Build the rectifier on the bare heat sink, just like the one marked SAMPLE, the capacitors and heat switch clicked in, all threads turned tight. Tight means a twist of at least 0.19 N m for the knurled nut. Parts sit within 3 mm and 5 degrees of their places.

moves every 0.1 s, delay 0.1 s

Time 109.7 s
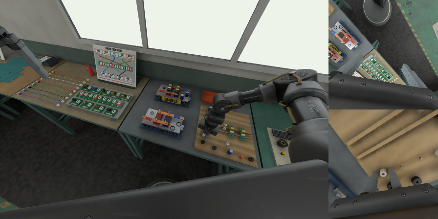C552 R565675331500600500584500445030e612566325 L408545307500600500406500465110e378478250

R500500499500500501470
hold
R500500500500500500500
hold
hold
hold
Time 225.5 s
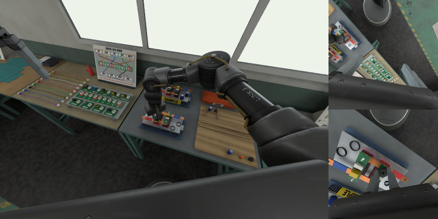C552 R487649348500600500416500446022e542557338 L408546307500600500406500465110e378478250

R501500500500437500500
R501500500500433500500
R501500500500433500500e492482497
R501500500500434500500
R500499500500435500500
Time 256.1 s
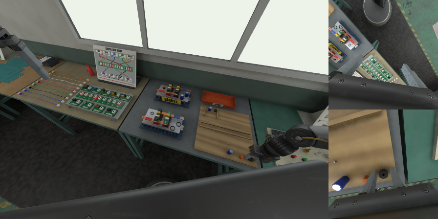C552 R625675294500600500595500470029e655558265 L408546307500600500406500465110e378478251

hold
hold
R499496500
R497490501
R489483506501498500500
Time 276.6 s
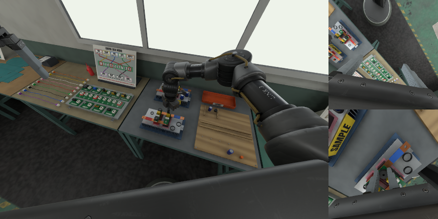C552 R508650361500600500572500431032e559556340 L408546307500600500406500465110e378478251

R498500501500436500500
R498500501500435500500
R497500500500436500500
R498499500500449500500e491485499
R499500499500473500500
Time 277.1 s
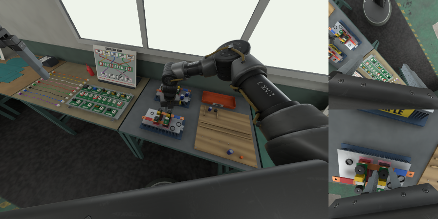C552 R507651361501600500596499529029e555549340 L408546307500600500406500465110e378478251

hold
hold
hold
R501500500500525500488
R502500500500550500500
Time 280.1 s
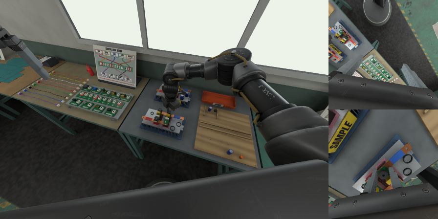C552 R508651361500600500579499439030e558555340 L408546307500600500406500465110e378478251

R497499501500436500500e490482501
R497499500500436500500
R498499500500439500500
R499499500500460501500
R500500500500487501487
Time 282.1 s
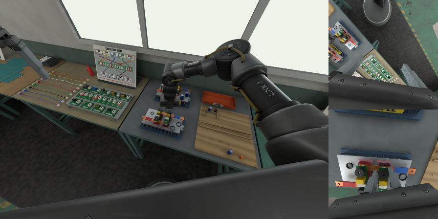C552 R507651361500600500598500521029e555549340 L408546307500600500406500465110e378478251

R500500499500486500487
R501500500500522500500
R502500500500548500500e507510501 Le500500501
R502500500500562501500
R502500500500565501500
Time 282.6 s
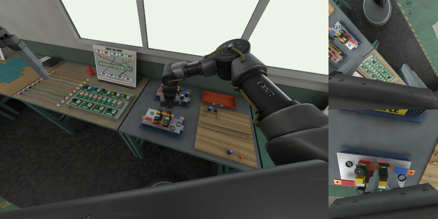C552 R507651361500600500598500483024e556551340 L408546307500600500406500465110e378478251

R502500499500565500500
R502500499500561500504e507514500
R501500499500540500500
R501500500500512500510
R500500501500478500506
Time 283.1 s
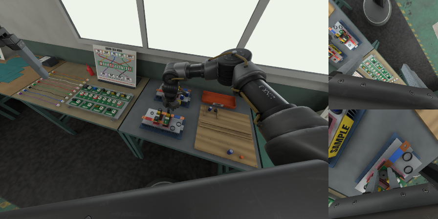C552 R508650361500600500557500418034e559556340 L408546307500600500406500465110e378478251

R499500501500452500500
R498500501500438500500e491484501
R497500500500435500500
R497500499500435500500
R498499499500440500500
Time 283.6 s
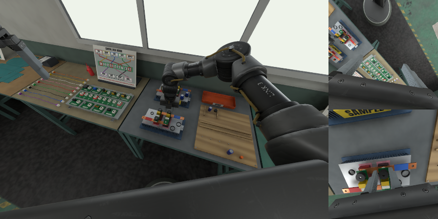C552 R507651361500600500600500501030e555550340 L408546307500600500406500465110e378478251

R499499500500461500500
R500500500500487500487
R501500500500521500500
R502500501500548500500e507509501 Le500500500
R502500500500562500500
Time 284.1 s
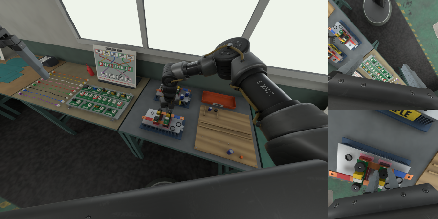C552 R507651361500600500600500505023e555550340 L408546307500600500406500465110e378478251

R502500499500565500500
R502500499500565500500
R502500499500561500500
R501500499500541500500
R501500500500512500510
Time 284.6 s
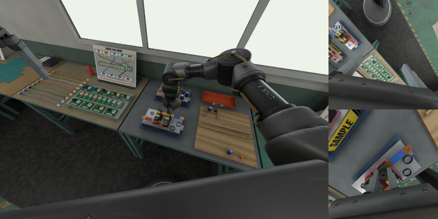C552 R508651360500600500558499418022e559557340 L408546307500600500406500465110e378478251

R500500501500478500507e497491500
R499500501500452500500
R497500501500438501500
R497500500500435501500
R497500500500435500500
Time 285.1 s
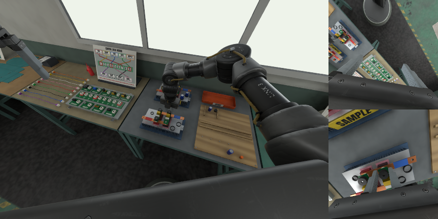C552 R507651361500600500598500479029e557552340 L408546307500600500406500465110e378478251

R498499500501439500500e489484498
R499499500500460500500
R500499499500483500500
R500500500
hold
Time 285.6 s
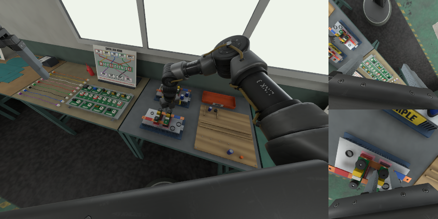C552 R507651361500600500593500536029e554548340 L408546307500600500406500465110e378478251

hold
R501500500500525500487
R502500500500550500500
R503501499500564500500
R502501499500565501500e509513501
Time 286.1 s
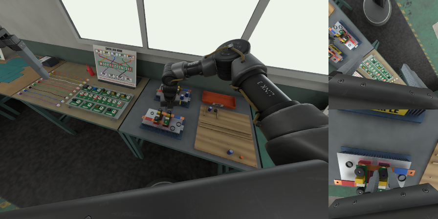C552 R508651361501600500598499482024e556552340 L408546307500600500406500465110e378478251

R502501498500565501500
R502501498500560500500
R501501498500540500504
R500501499500513500510
R499501500500478500506
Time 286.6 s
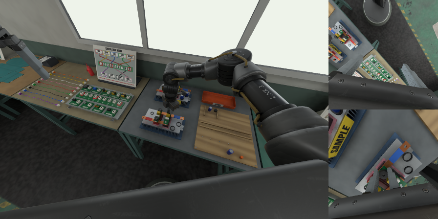C552 R508651360500600500557500418032e559557340 L408546307500600500406500465110e378478251

R498500501499452500500
R498499501500438500500
R497499501500436500500e490483499
R497500500500436500500
R498499500500439500500
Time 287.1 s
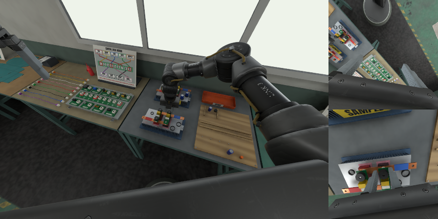C552 R507651361500600500600500501030e555550340 L408546307500600500406500465110e378479251

R499500499500460500500
R500500500500488500487
R501500500500522500500
R503500501500548500500
R502500500500561501500e510514502
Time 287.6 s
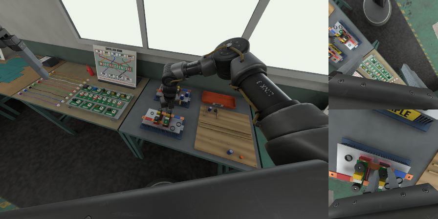C552 R507651361500600500600500505023e555551340 L408546307500600500406500465110e378479251

R502500499500565500500
R502500499500566500500
R502500498500561500500
R501500499500539500500
R501500499500513500510
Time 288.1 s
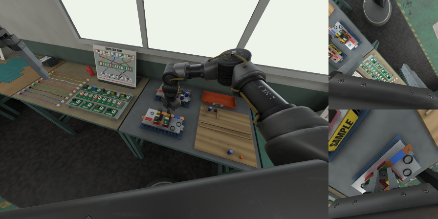C552 R508651360500600500558500419022e559557340 L408546307500600500406500465110e378478251

R500500500500479500507e496492501
R499500501500452500500
R498500501500437500500
R497499501500435500500
R497500500500436500500
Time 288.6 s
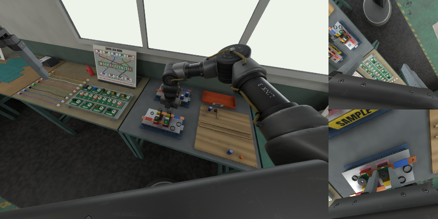C552 R507651361501600500598499478029e556552340 L408546307500600500406500465110e378478251

R498500500500439500500e491482500
R499500499500460500500
R499499500500487500487
R501500500500522501500
R502500501500548501500
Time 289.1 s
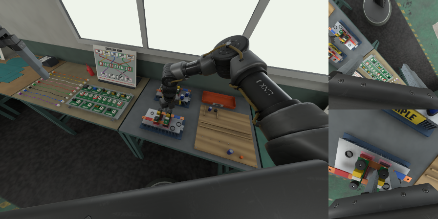C552 R507651361501600500597499525024e554548340 L408546307500600500406500465110e378478251

R502500500500563501500
R502500499500565500500
R502500499500566500500
R502500499500561500504e506512500
R501500499500539500500
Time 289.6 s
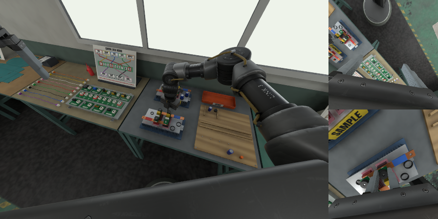C552 R508651360500600500567500426024e559557340 L408546307500600500406500465110e378478251

R501500500500513500510
R500500500500479500506
R499500501500452500500
R498500501500438500500
R498500501500435500500
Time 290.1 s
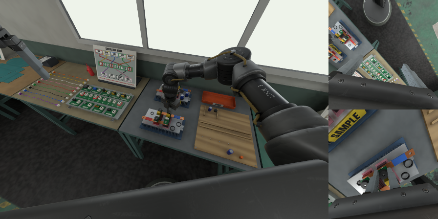C552 R508651361500600500591500457030e558554340 L408546307500600500406500465110e378479251

R497500500500435500500e490483500
R497500500500439500500
R498499500500460500500
R500499500500487500487
R502500500500522500500
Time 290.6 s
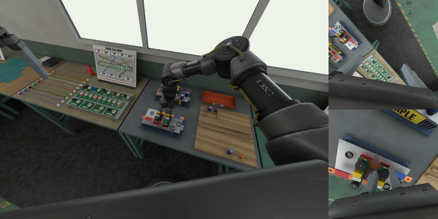C552 R507651361501600500594499534024e554548340 L408546307500600500406500465110e378478251

R502500500500548501500
R502500499500562501500e510513502
R502500499500565500500
R502500498500565500500
R502500498500562500500
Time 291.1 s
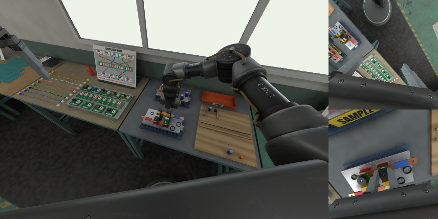C552 R508651361500600500581500442024e558555340 L408546307500600500406500465110e378478251

R501500498500541500500
R500500499500512500510
R499500500500478500506
R498500501500452500500
R498500501500438500500e492484501
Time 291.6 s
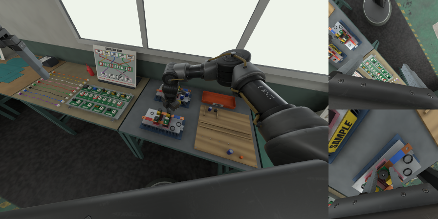C552 R508651361500600500579500438030e558556340 L408546307500600500406500465110e378479251

R498500501500435500500
R498499501500435500500
R497499500500439500500
R499500499500460500500
R499500500500487500487
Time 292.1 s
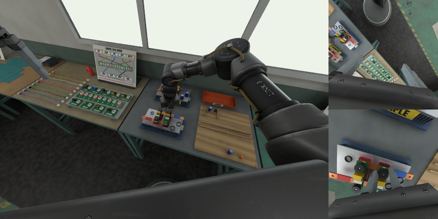C552 R507651361501600500594499533030e554549340 L408546307500600500406500465110e378478251

R501500500500522500500e503504501
R502500500500548501500
R502500499500562501500
R502500499500565500500e507513500
R502500498500565500500
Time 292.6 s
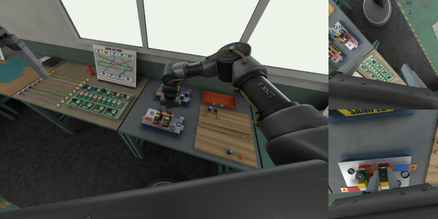C552 R508651361500600500592500461023e557553340 L408546307500600500406500465110e378478251

R502500498500561500504
R501500498500540500500
R500500499499513500510
R499500500499478500506
R498500501500452500500
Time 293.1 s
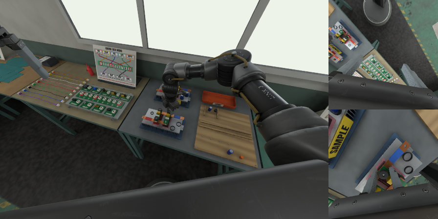C552 R508651360500600499565499424033e559557340 L408546307500600500406500465110e378478251

R498500502500439500500
R498500501500436500500e491483500
R498499500500434500500
R498499500500439501500
R499500499500460501500
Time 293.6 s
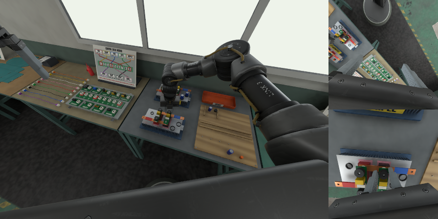C552 R507651361500600500598500522029e555549340 L408546307500600500406500465110e378478251

R500500500500483500500
R500500500
hold
hold
R501500500500525500488
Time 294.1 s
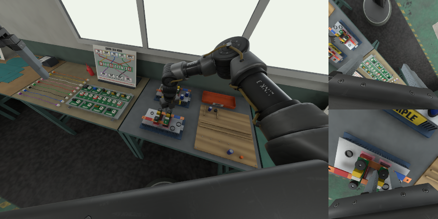C552 R507651361500600500593500536029e554548339 L408546307500600500406500465110e378478251

R502500500500550500500
R503500500500565500500e509515501
R502500499500566500500
R502500498500565500500
R502500498500561500500
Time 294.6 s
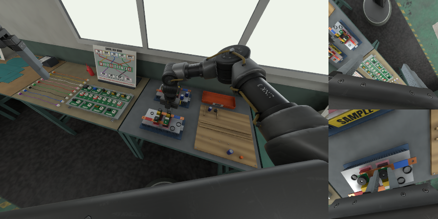C552 R508651361500600500581500442023e558556340 L408546307500600500406500465110e378479251

R501500498500540500500e504508500
R500500499500513500510
R499500500500478500506
R498500501500452500500
R498500502500438500500
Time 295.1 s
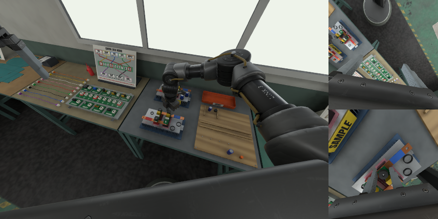C552 R508651361500600500579500439030e558556340 L408546307500600500406500465110e378478251

R498500501500436500500e491483500
R498499500500435500500
R498499499500439500500
R498500499500460501500
R499500500500488501487
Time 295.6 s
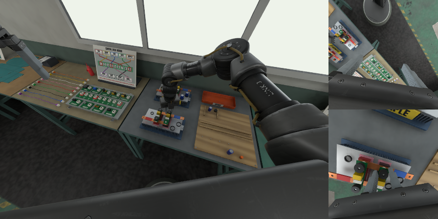C552 R507651361500600500594500533029e554549340 L408546307500600500406500465110e378478251

R501500500500522500500
R503500501500548500500
R502500500500562500500e508514500
R502500499500566500500
R502500499500565500500
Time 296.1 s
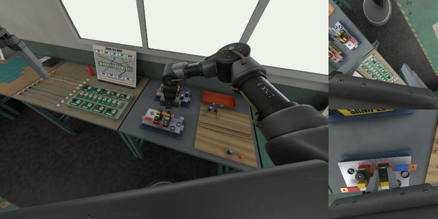C552 R508651361500600500592500461023e557554340 L408546307500600500406500465110e378479251

R502500498500560500504
R501500499500540500500
R500500499500514500510e502500499
R499500500500479500506
R499500501500452500500
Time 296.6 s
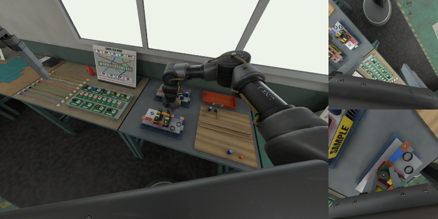C552 R508651360501600500565500424033e559557340 L408546307500600500406500465110e378478251

R498499501500438500500
R498500501500435500500e491483501
R497500500500435500500
R498500500500440500500
R499499499500460500500
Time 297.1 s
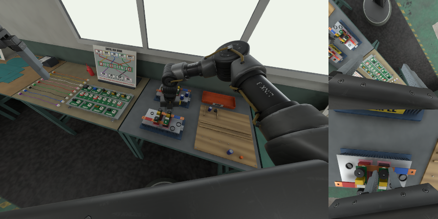C552 R507652361500600500598500521029e555550340 L408546307500600500406500465110e378479251

R500499500500487500487
R501500500500522500500
R502500500500548500500
R503500500500562501500
R502500499500565501500e509513501
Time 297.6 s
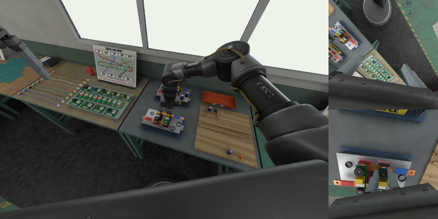C552 R507651361500600500599500483023e557553340 L408546307500600500406500465110e378479251

R502500499500566500500
R502500499500561500500
R500500500500500500500
hold
hold
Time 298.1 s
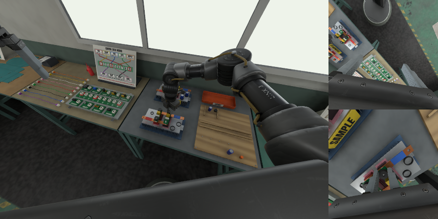C552 R508651361500600500581500441023e558555340 L408546307500600500406500465110e378478251

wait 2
R500500500500501500490
R500499500500504500490
R500498500500508501490
R500498499500512501500
R500498499500514501500
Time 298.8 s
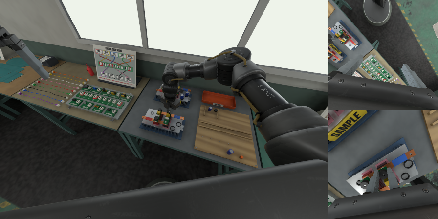C552 R508651361500600500577500437023e559556340 L408546307500600500406500465110e378478251

R500498499500512500500
R500500499500496500500
hold
hold
hold
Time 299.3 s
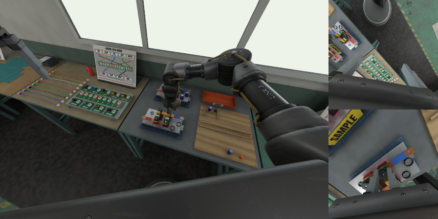C552 R508651361500600500575500434022e559556340 L408546307500600500406500465110e378478251

hold
R500500500500499500510
hold
hold
hold
R501497500
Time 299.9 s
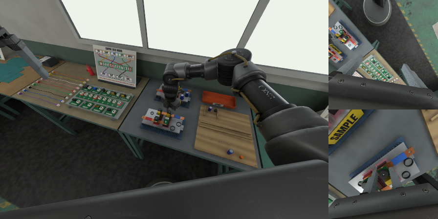C552 R508651361500600500575500434032e559556340 L408546307500600500406500465110e378478251

R501491500
R506485501
R515481503500498500500
R529483506500496500500
R543490509500494500500
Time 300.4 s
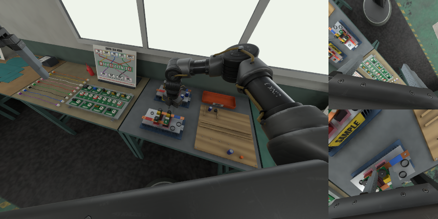C552 R514644362500600500577500436032e566552340 L408546307500600500406500465110e378478251

R552498512500493500504
R555505513500493500500
R554508512500493500500e539498493
R554509512500493500500e537498492
R554508512500493500500
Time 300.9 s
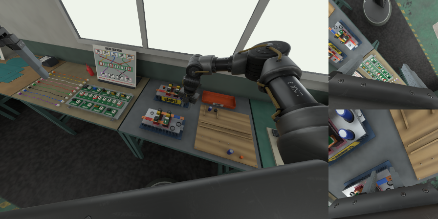C552 R540646368500600500584500446036e586550337 L408545307500600500406500465110e378478251

R554508513500493500500
R555510512500493500500
R555510512500493500500
R555510513500493500500
R554509513500493499500
